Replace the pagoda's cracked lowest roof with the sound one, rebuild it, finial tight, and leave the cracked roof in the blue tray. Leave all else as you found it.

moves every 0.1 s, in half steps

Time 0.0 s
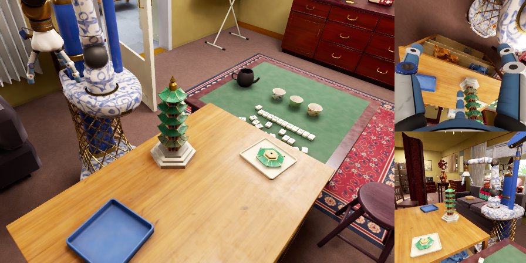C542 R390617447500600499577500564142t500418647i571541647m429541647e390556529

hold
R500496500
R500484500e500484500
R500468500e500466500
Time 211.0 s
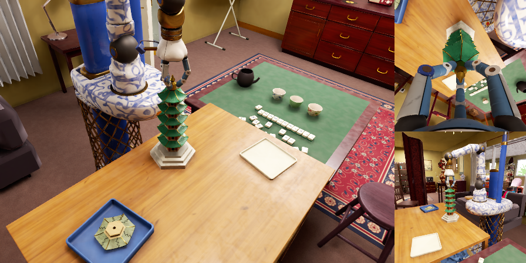C542 R487613433501600500548500588020t500483645i515509646m483510646e437529494

R501502498500610500500
R501502498500610500500
R503502499500610500500
R501502498500610500500
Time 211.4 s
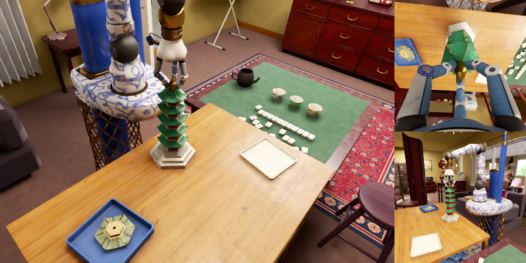C542 R488613433501600500596499529020t500483646i516509646m484510645e437529494

R501502498500610500500
R501502496502610501500
R501502496502610501500
R501502496500610500500t500507497i489496495m507493496
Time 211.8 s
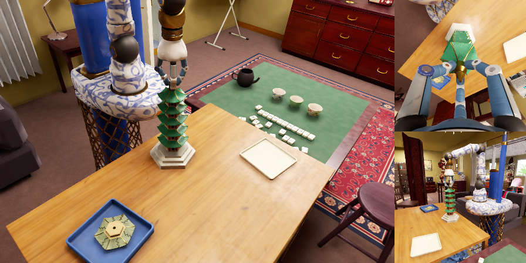C542 R488613433500600500588500453020t500483646i516508646m484509645e438529494

R501502498500612500500
R499502497500610500500
R499502496500610500500
R499502497500610500500
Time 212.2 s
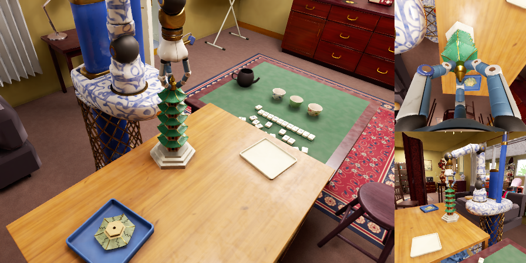C542 R488613433501600500530500404020t500482646i516508646m484509645e438529494

R499502497500612500500
R499502497500610500500
R499502497500610500500
R499502497499610502500
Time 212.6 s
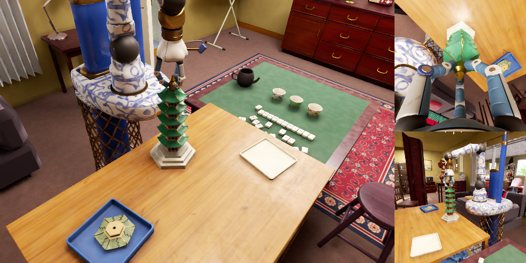C542 R488613433501600500454501411020t500482646i515508645m483508645e438529494

R498502499499610502500i489498496
R498502499500612500500
R498502499500612500500
R498502499500610500500
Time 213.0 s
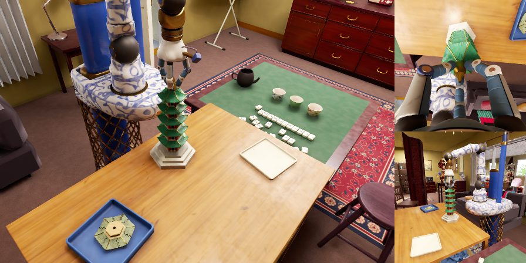C542 R488613433501600500405501470020t500482646i514509645m483508645e438529494

R498502499500610500500
R497502501500610500500
R499502502500606500500i491496496m509495497
R500502500502586501500
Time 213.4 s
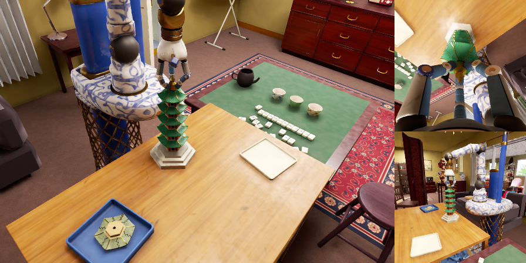C542 R488613433501600500410501544020t500482646i514509646m483509646e438529495

R500502500502560501500
R500502500499534502500
hold
hold
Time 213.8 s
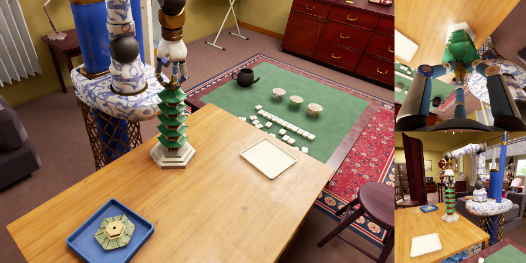C542 R488613433500600500421501561020t500483646i514509646m483509646e438529495

hold
R500502500500498500500t500504498i495498498m505497498
R500502500500494500500t500499500i499500500m501500500
R500502500500480500500i501500500m499500500
R500502500500462500500t500498500i502501500m499501500
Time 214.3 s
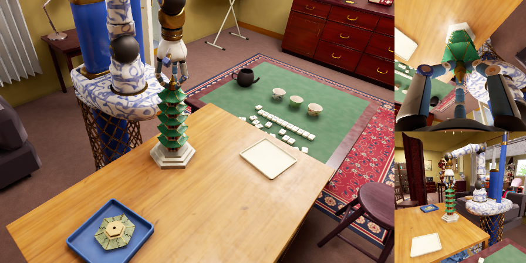C542 R488613433500600499417501556022t500481646i515510646m481509646e438529495

R500502500500432500500t500498500i502501500m498501500
R500502500500406500500t500497500i502501500m498502500
R500500500500394500500t500497500i503501500m497502500
R502500501500392500500t500497500i504502500m499502500
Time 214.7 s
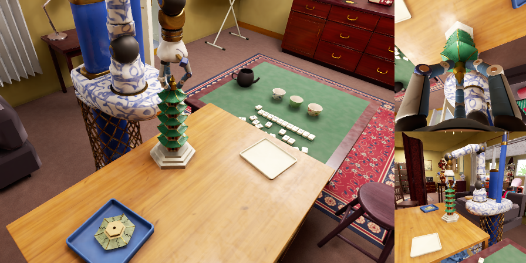C542 R488613433500600499400500499028t500478646i517511646m479511646e438529494

R500500500500390500500
R500500500502390501500t500498500m500501500
R500500500502392501500i502500500
R500500500501392498500
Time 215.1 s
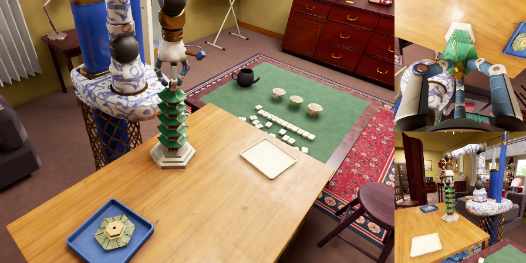C542 R488613433500600500429500429033t500476646i521512646m479512646e438529494

R500500500501392498500
R500498500500392500500
R501500498500390500500
R500500500500392500500
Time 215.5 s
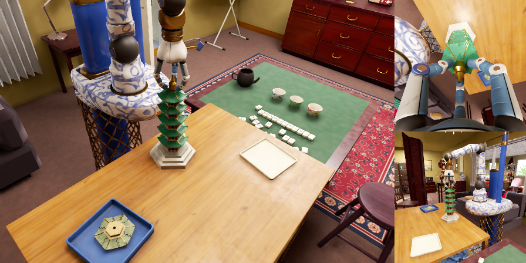C542 R488613433501600500500500400033t500475646i522512646m479512646e438529494

R500500500500392500500
R500500500500390500500
R500500500500392500500
R500500500500392500500
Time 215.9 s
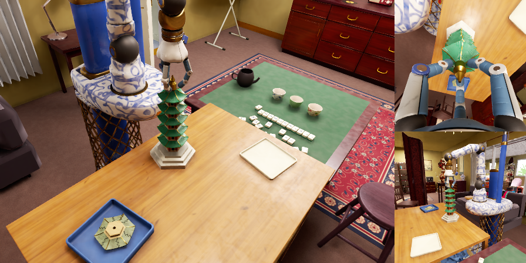C542 R488613433500600500571500429033t500475646i522512646m479512646e438529494

R500500500500392500500
R500500500500390500500
R500500500500390500500
R500500500500390500500
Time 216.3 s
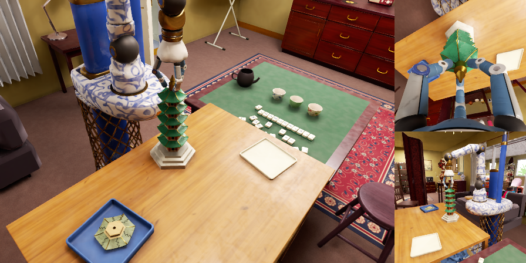C542 R488613433500600500600500499033t500475646i522512646m479512646e438529494

R500500500500392500500
R500500500500392500500
R500500500500392500500
R500500500500392500500
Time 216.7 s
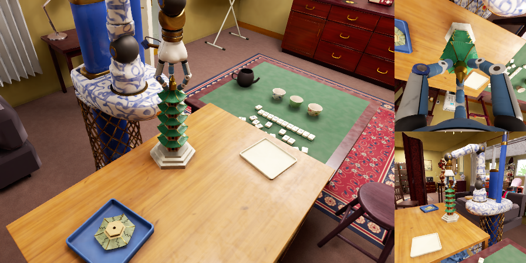C542 R488614433500600500572500570033t500475646i522512646m479512646e438529493

R500500500500392500500
R498500499500392500500
R498500499501390498500
R500500500501394498500t500502500i499500500m502499500
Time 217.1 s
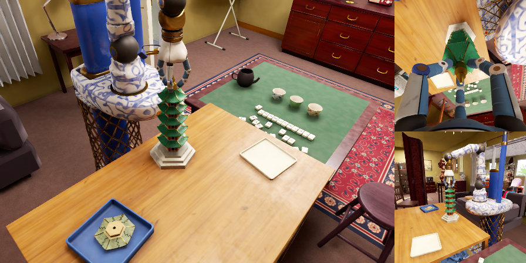C542 R488614433500600500502500600033t500475646i522512646m479512646e438529493

R500498500498416499500t500504500i497498500m504498500
R500498500498442499500i497498501
R500500500500470500500t500504500i497498500m504498500
R500500500500488500500t500504500i496498500m504498500
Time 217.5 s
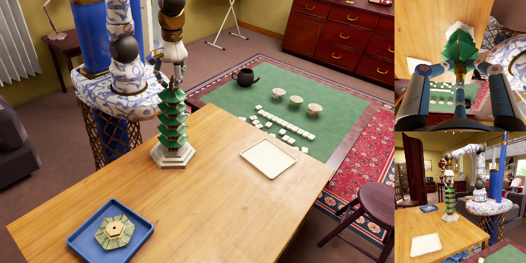C542 R488613433501600500458500591026t500479646i519511647m482510646e437529493

Ri495498500m504498500
Rt500504500i496498500m499500500
R500500500500500500500t500504501i500501500
Rt500502499i496498498m505497498
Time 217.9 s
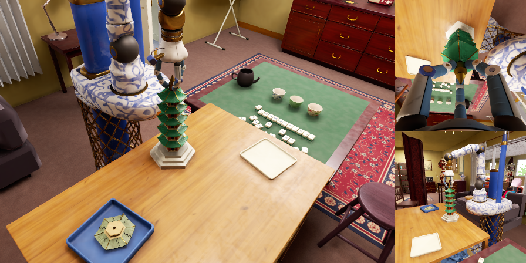C542 R488613433501600500456501590022t500483647i517510647m482510647e437529494

R500500500500504500500t500504498i492496496m511494496
R500500500500520500500t500502498i494497497m508496497
R500500500500540500500t500503498i494497497
R500500500500570500500t500504498i493497497m508496497
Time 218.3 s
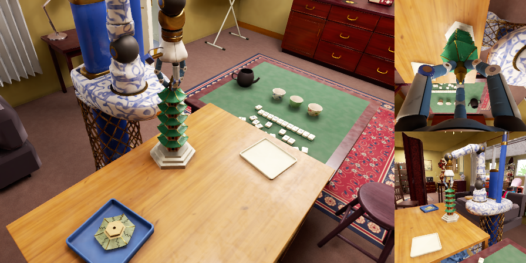C542 R488614433501600500475500597020t500483646i517508646m484509647e437529494

R500500500500594500500i492497496m508495496
R500500500500606500500t500505497i491497496
R500500500500608500500t500506497i490497495m509494495
R500500500500610500500t500507497i489496495m510494495
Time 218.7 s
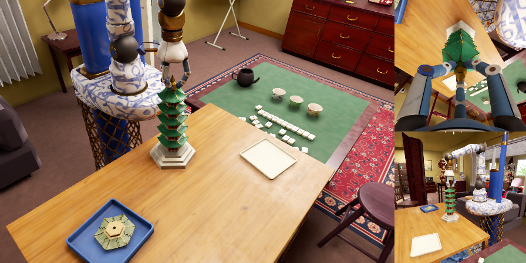C542 R488614433501600500548500588020t500483646i516508646m485509646e437529494

R500498500502608501500i488496495
R500498500502610501500m510494495
R502500501500610500500
R500500500500610500500
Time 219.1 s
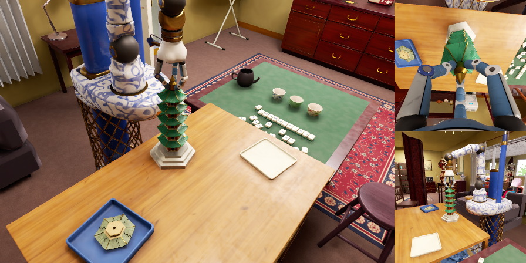C542 R488614433501600500593499537019t500483646i516508646m485509646e438529494

R501498498500608500500
R501500498500608500500
R501500498500608500500
R501500498500610500500
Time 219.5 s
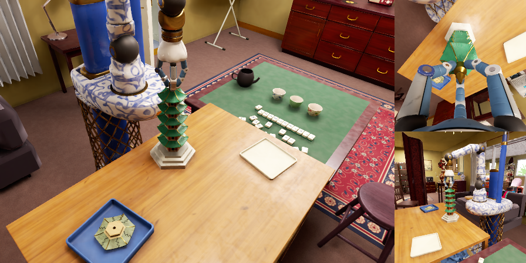C542 R488614433501600500588499453019t500483646i516508646m485509646e438529494

R501500498500610500500
R501500498500608500500
R501500498500610500500
R501500498500610500500
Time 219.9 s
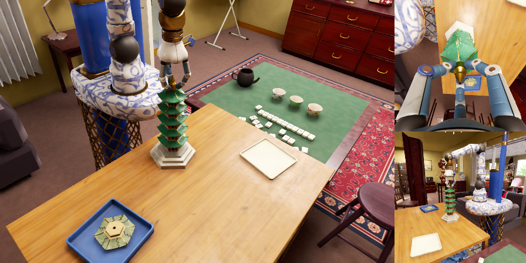C542 R488614433500600500529500404019t500483646i516508646m485508646e438529494

R501500498500610500500t500508496i489498495m510494495
R501500498500608500500
R501500498500608500500
R501500498500608500500
